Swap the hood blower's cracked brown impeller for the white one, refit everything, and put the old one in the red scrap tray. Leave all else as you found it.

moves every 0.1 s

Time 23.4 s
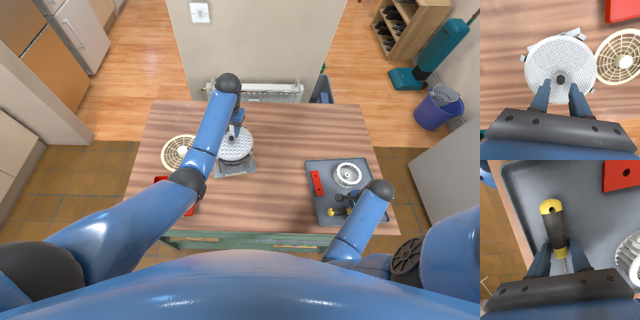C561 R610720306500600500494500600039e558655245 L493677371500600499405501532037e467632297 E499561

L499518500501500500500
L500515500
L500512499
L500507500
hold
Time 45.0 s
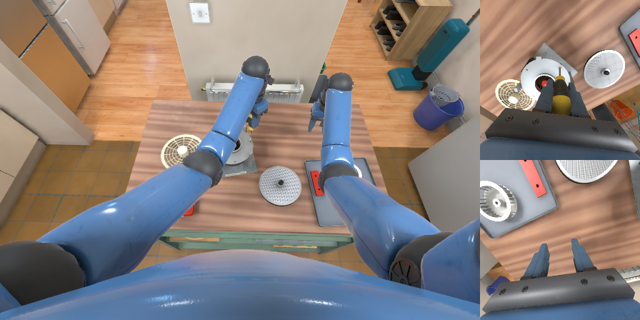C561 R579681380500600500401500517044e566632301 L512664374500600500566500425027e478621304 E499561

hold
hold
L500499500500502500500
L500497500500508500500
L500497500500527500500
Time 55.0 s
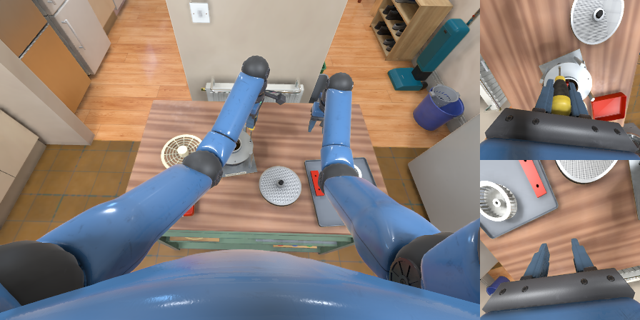C561 R579681380500600500401500517044e566632301 L512664374500600500461500408027e478621304 E499561

L501501500500445500500
L500501500500449500500
L500501500500467499500
hold
L500501500500498500500
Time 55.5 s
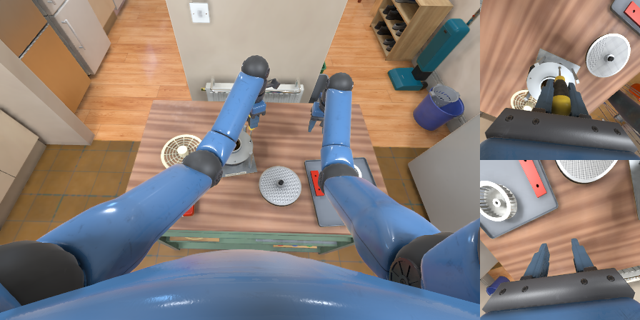C561 R579681380500600500401500517044e566632301 L512664374500600500540500408027e478621304 E499561

hold
hold
L500497500500503500500
L500493500500509500500
L500494499500527500500
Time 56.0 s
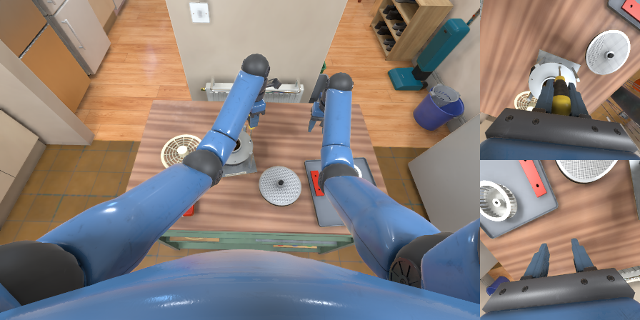C561 R579681379500600500401500517044e565632301 L512662374500600500534500406027e478621304 E499561

L500497499500545500500
L500499500500553500500
L500499500500554500500
L500500500500554500500
L500500500500555500500
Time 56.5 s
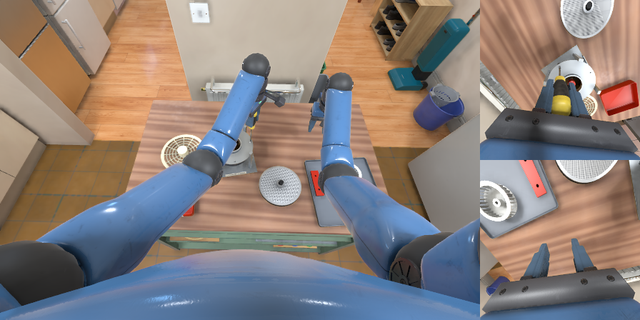C561 R579681379500600500401500517044e566632301 L512662374500600500435500424027e479620304 E499561

L500500500500555500500
L500500499500555500500
L500500499500555500500
L500500500500555500500
L499500500500554500500
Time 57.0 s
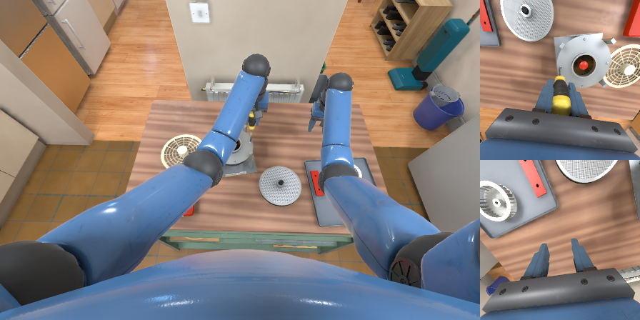C561 R579681380500600500401500517044e566632301 L512662374500600500402500519027e479621304 E499561

L499499500500554500500
L500500499500555500500
L500500499500555500500
L500500499500555500500
L500500500500555500500
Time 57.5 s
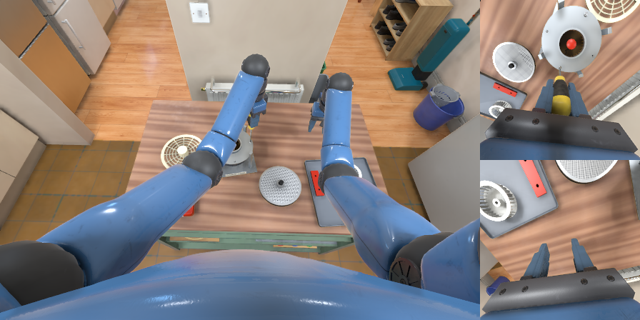C561 R579681379500600500401500517044e566632301 L512662374500600500468500595027e478621303 E499561

L500500500500554500500
L500500500500554500500
L500500500500555500500
L500499499500555500500
L500499499501555500500
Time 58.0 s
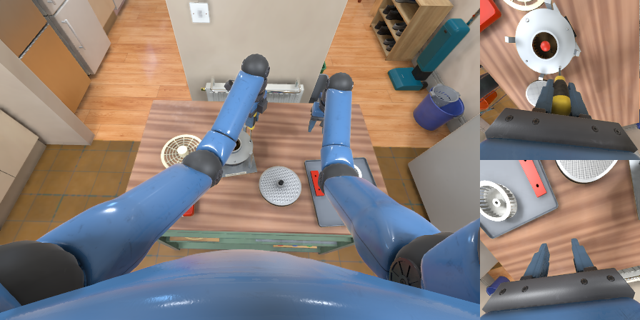C561 R579681379500600500401500517044e566632301 L512662374500600500565500576027e478621304 E499561

L500501499501552500500
L500503500500538500500
L500505500500518500500
L500504500500486500500
L500502499500459500500
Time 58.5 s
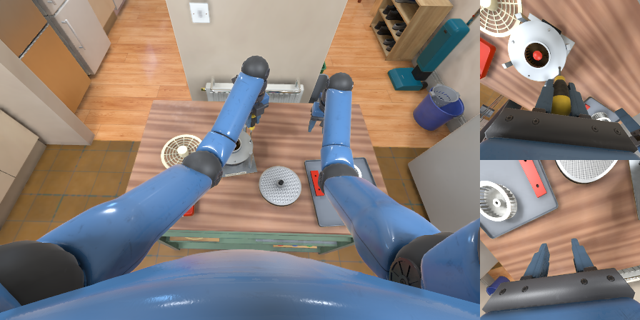C561 R579681380500600500401500517044e566632301 L512664374500600501583499556027e478621304 E499561

L500502499500447500500
L500502500499445500500
L500502500499444500500
L499502499499444500500
L499502499500444500500
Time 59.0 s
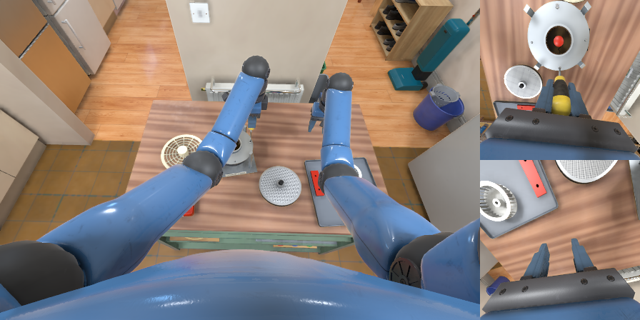C561 R579681380500600500401500517044e566632301 L512663374500600501494499600027e478621303 E499561

L500502499500444500500
L500502499499444500500
L500502499499444499500
L500502499499444499500
L500502499499445500500
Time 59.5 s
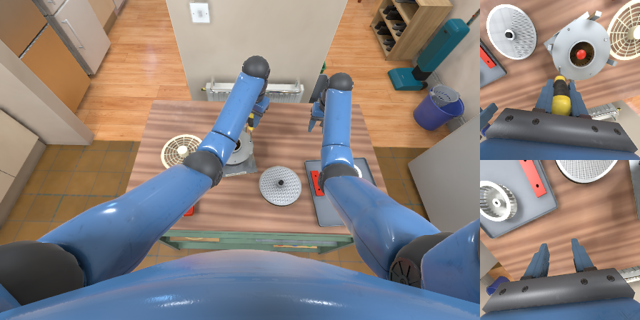C561 R579681380500600500401500517044e566632301 L512663374499600501411499545027e479621304 E499561

L500502499499444500500
L500502499500444500500
L500502499500444499500
L500501499500444499500
L500501500500444499500
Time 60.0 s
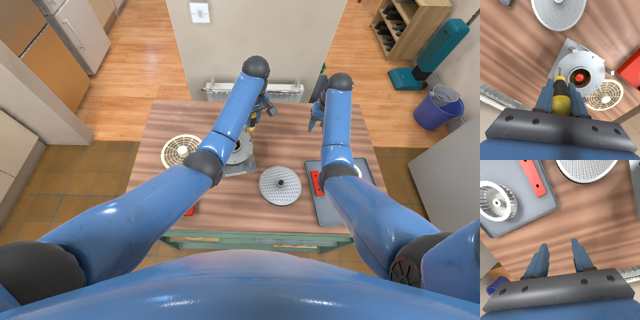C561 R579681380500600500401500517044e566632301 L512663374499600500411500454027e478621304 E499561

L501501500499444500500
L501501500500444500500
L500501499500445500500
L500501499500445499500
L500501500500449499500
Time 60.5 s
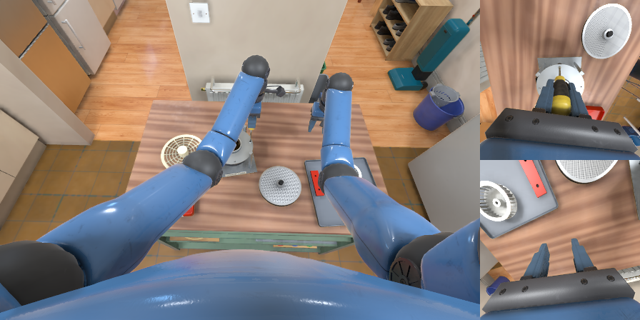C561 R579681380500600500401500517044e566632301 L512663374500600500506500400027e478621304 E499561

L500501500500468500500
L500501500500489500500
hold
hold
L500497500500503500500
